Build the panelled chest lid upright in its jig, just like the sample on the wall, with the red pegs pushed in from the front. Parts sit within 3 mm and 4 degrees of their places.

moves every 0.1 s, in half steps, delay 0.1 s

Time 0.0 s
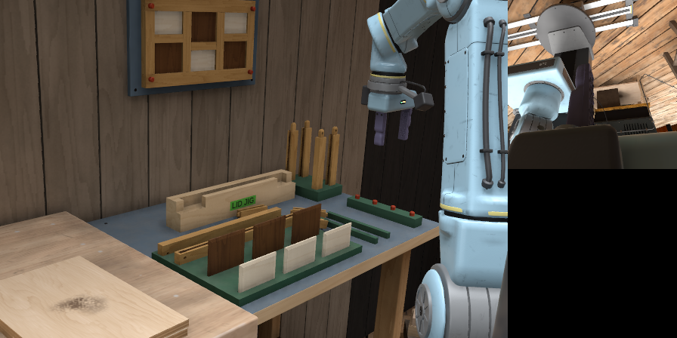C516 R558567516499600500571500570072e566496438

hold
B500497500
B500489500
B500479500
B500468500
B500459500
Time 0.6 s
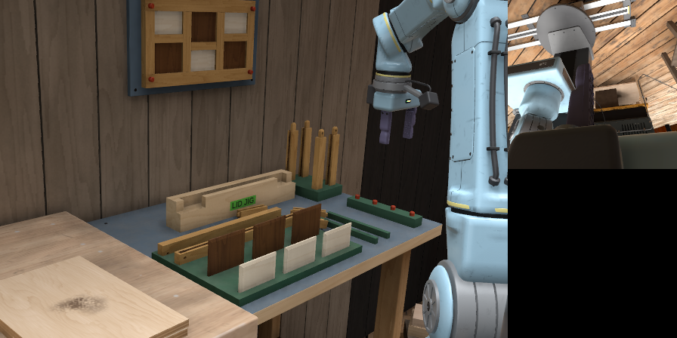C516 R562567520499600500571500570072e570496441

B500451499
B501445499
B501439500
B500436500
B500436500
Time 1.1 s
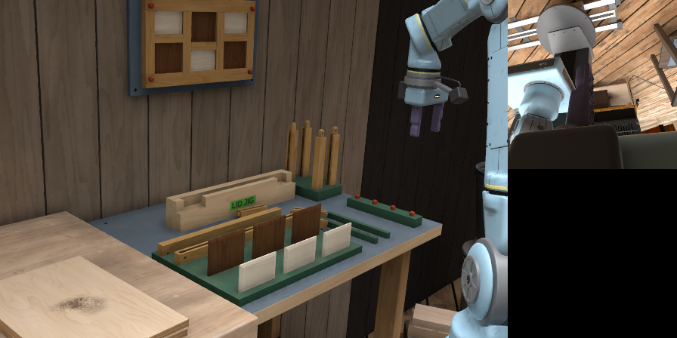C516 R584567542499600500571500570072e590496460

B500437499
B500440499
B501444500
B501450500
B500458500
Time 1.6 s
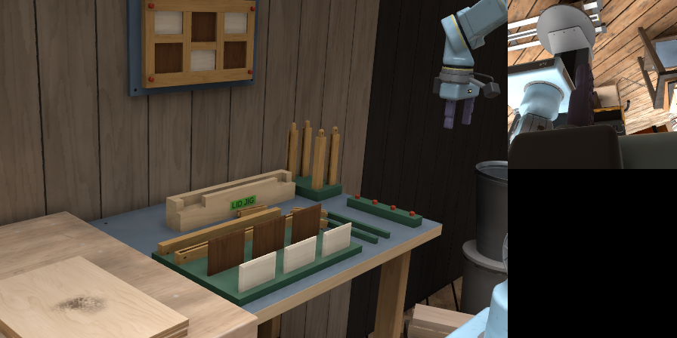C516 R608567565499600500572501570072e614496484

B500466500
B500476500
B500486500
hold
hold
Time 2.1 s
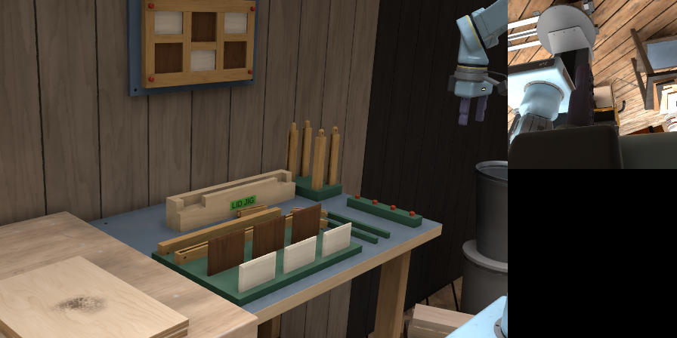C516 R618567575499600500572501570072e626496496

hold
hold
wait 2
R500498500
R500488500e500488500
R500472500e500470500
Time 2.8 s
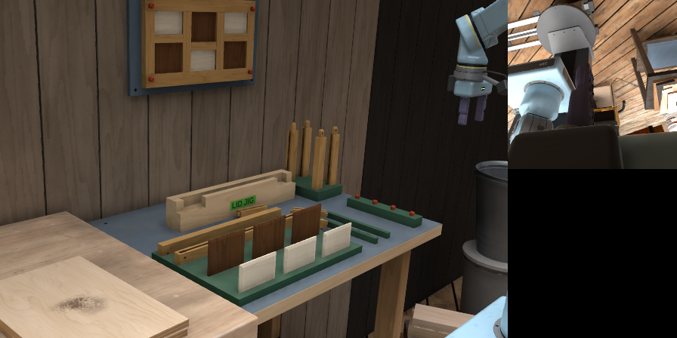C516 R618566574499600500572500570072e626496496

R500458500e500458500
R500448500e501456498
R500448500e501458498
R500458500e500460500
R500460500e500460500
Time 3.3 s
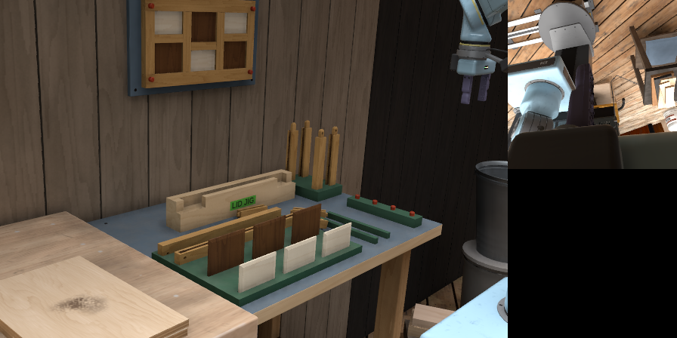C516 R618554574499600500572500570072e626486495

R500462500e500460500
R500462500e500460500
R500472500e499460502
R500484500e499474504
hold
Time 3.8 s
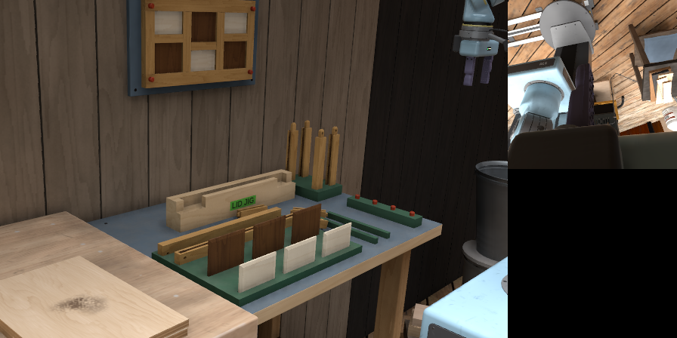C516 R618544574499600500572500570072e626475496

R500500500
hold
hold
R477514495500492500500
R449530488502484501494
R428544483502476501500
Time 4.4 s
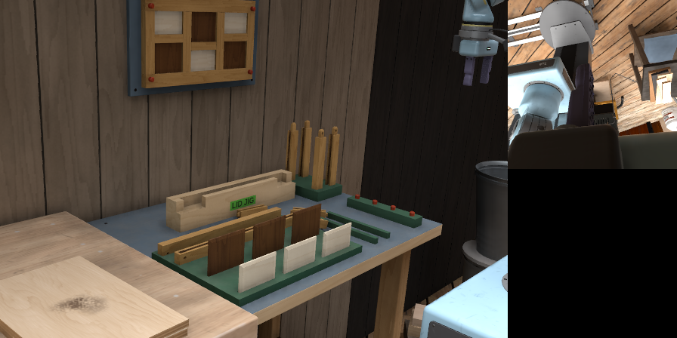C516 R616546574499600500570500572072e625474496

R416550479503470499494
R411554478503468499500
R409554477502468501496
R411556478502466501500
R410556479502466501497
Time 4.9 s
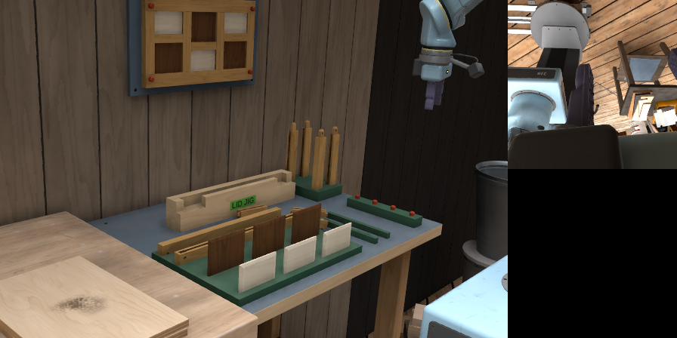C516 R593560568499600502548499588059e620475498

R408556479502466501500
R411554478502466501496
R411554478502464501500
R411554478504464501497
R411554478504466501500
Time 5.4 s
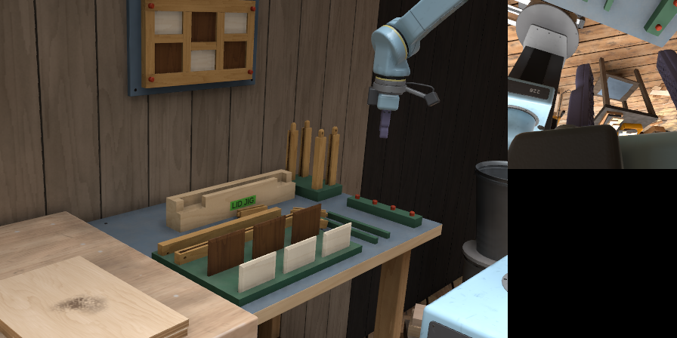C516 R568575562499600503516497599052e611479507

R409556477502466501496
R408556479503464499500
R410556479504464501497
R409554477504466501500
R411554478502466501497
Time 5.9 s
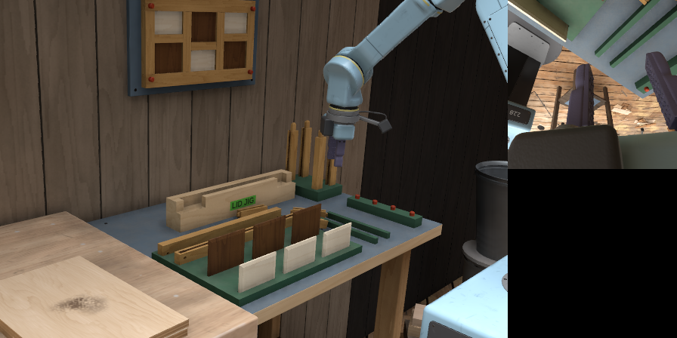C516 R543591555497600505482495598042e596488517

R409556477502466501500
R411556478502466501496
R409556477502466501500
R409556477502468501497
R411554478504468501500e437562513
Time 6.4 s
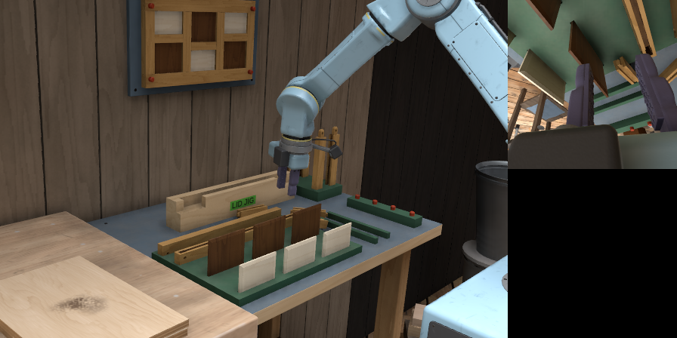C516 R518606549496600505451493587035e578502523

R414552479504468501500
R430544484502476501500
R449532488502484501500
R473516493502490501500
R492504499500498500497
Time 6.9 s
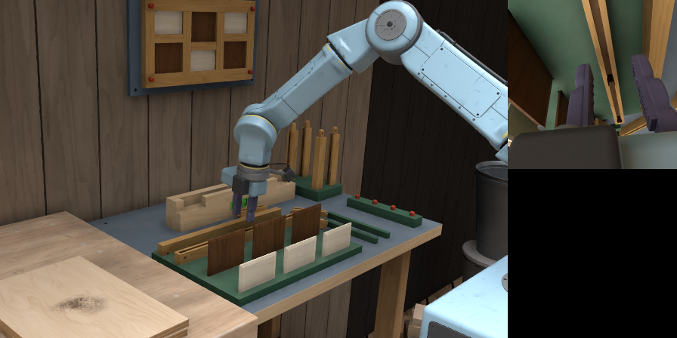C516 R498619543494600506431491572032e563517525

R500498500500500500497
R502498501500500500497
hold
hold
R503526503500500500497
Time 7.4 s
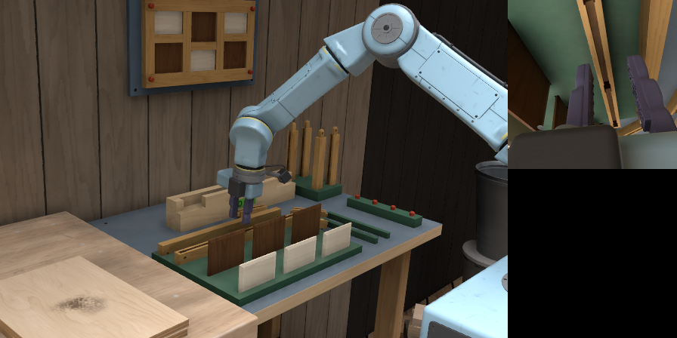C516 R497619543494600506430492571029e562518525

R507550504499500502495
R504544506
R501518504
hold
R500502500
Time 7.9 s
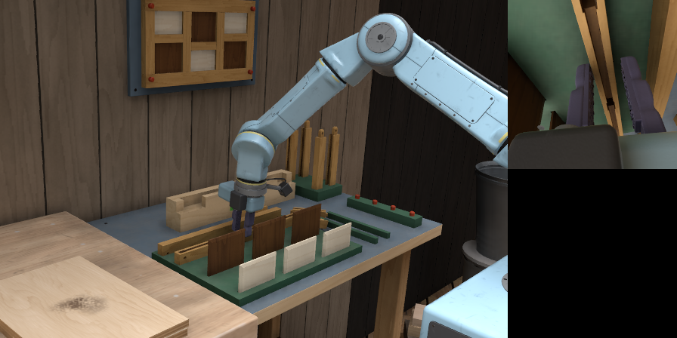C516 R497627544493600506430491571024e561522527

R500502500500500500476
hold
hold
hold
hold
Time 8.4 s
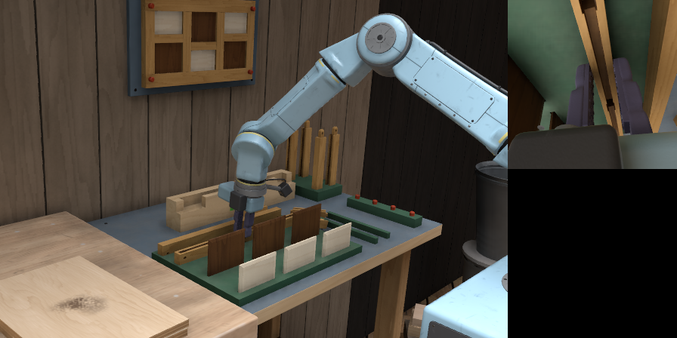C516 R497627544493600506430491571017e560522527

R500500500
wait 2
R499478502
R501456509
R501442536503500499500
R502440566505500497500
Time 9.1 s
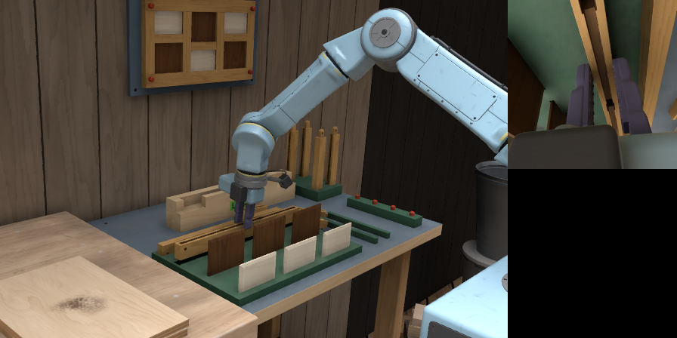C516 R498621546494600506430491571017e562520527

R502440585507500498500
R502442591507500498500
R503448595509500499500
R504460598509498499500
R503468602507498498500
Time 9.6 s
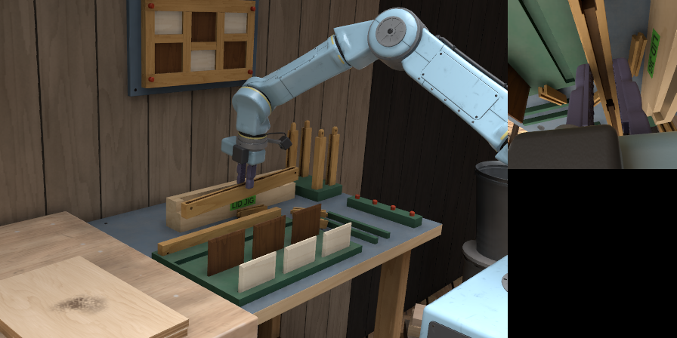C516 R498606570495599513430488570017e566520530

R502476604507500498500
R497486594507500498500
R493492582507500498500
R486500563
R481504546
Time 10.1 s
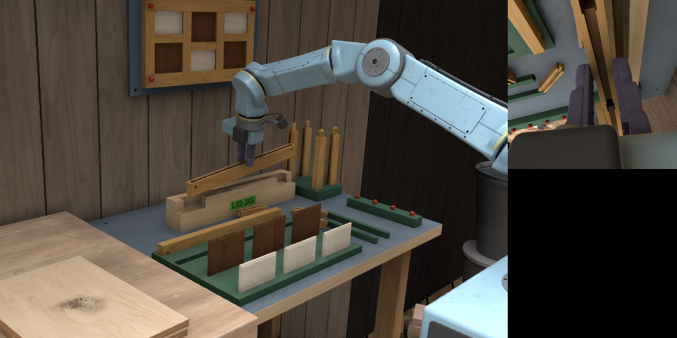C516 R497601595497598518429485569017e563534537

R479508531502500501500
R484506518
R493502508
R497500501
hold
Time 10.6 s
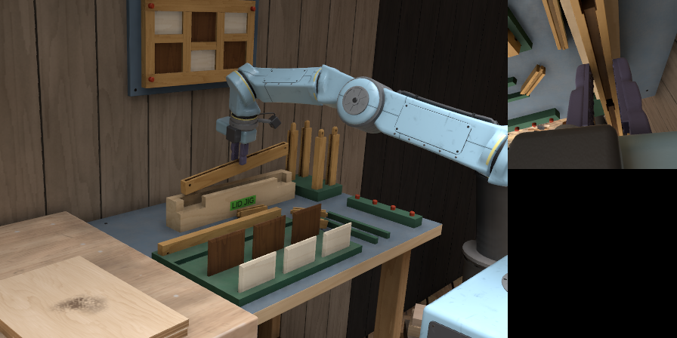C516 R493602601497598519429485568017e556552537

R500500500
R500504500
R500514500
R498520499
R498518499
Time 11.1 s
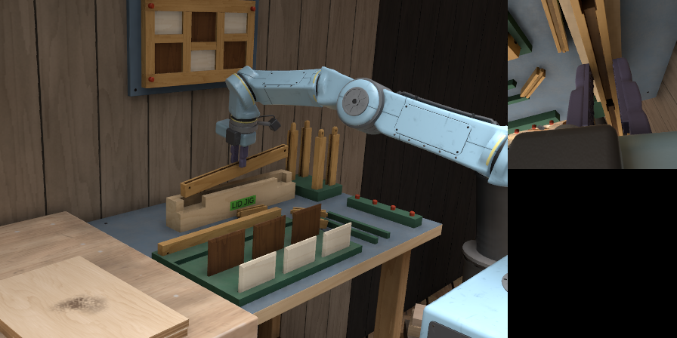C516 R493605601497598519429485569017e556553537

R498512499
R497504497500502500500
R496504499499504502500
R500510500496502505500
R501516503491500508500
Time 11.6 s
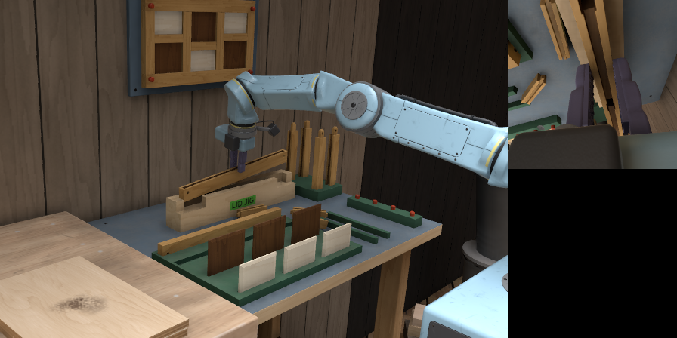C516 R493608601496598518430484570017e555555537

R501518503491500510500
R501516503493500508500
R502510501496500505500
R500506500497500503500
R500506500497500503500
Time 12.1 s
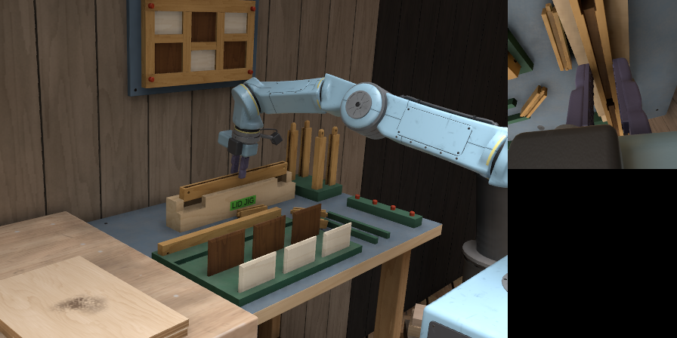C516 R493612601490599512431484570017e558556540

R500506500497500501506
R499506502
R499506504500498500500
R499506504501498503500
R497510503
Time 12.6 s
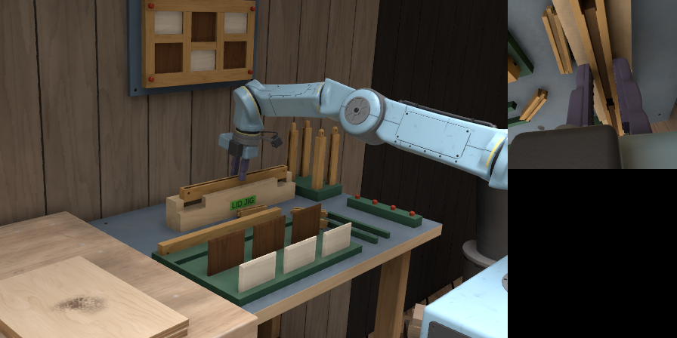C516 R493613602489599510431485570018e558559540

R499514504502500501500
R499518504
R499518504
R499516504
hold
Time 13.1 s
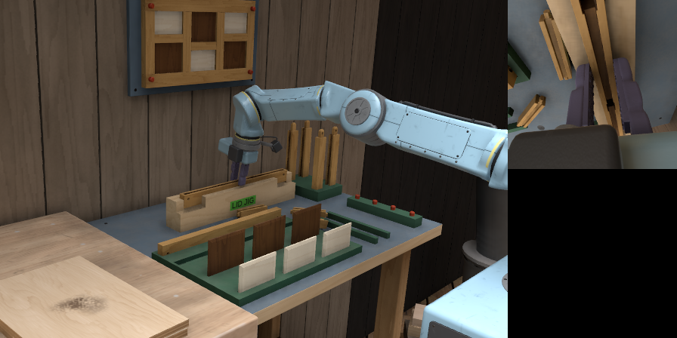C516 R493616602489599510431485570018e558559541

hold
hold
R497504501500500500514
hold
hold
hold
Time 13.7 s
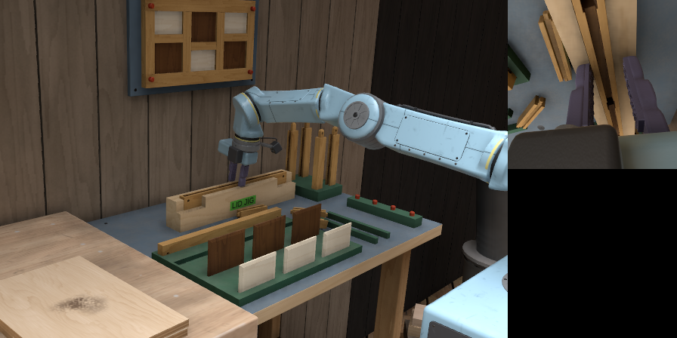C516 R493617602489599510430485570031e558561541

hold
hold
R506478494
R516456488499502502500
R532446491499510508500
R541458496498518512500
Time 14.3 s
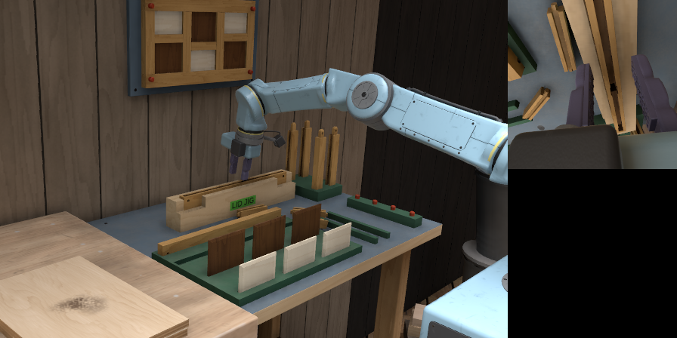C516 R495611600488599510432484571032e561551542

R547464503497524516503
R558470510496532524500e586422521
R567476520497542530500e598428523
R572480525494548532500
R567480526493548534500
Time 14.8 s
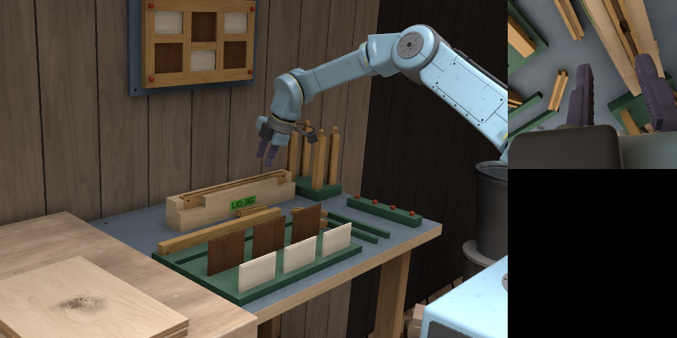C516 R511602603471595514462475589035e582527547

R565482525493548534500
R567482526494548532500
R565482525496548532503
R567480526495548534500
R569480526495548534500
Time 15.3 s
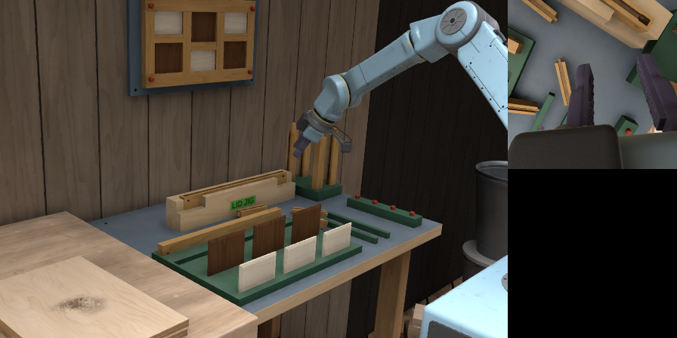C516 R529597610452583528514476596038e604515548

R571480529494548532500
R571480529494548532500
R570484531496546532500
R555496543497544530500
R533510555496538526503
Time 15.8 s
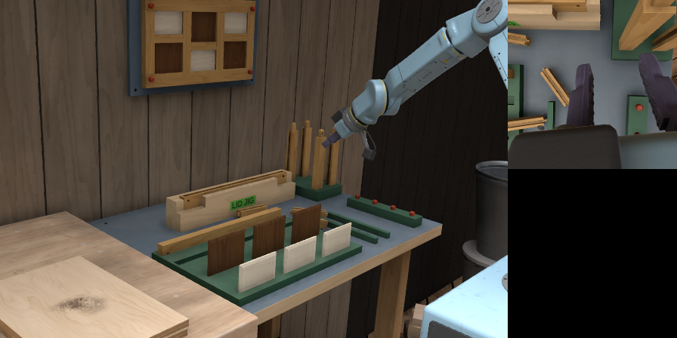C516 R549592619445569548560492580038e621509546

R501522551497522516500
R481526538
R481518519
R492506506500500500500
hold
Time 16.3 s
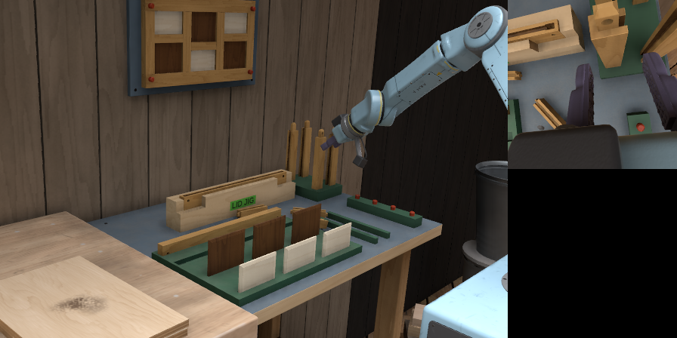C516 R548597629446564554571501570041e620517552

hold
R490508511500500500497
R481514526500500500495
R476518530
R479516527
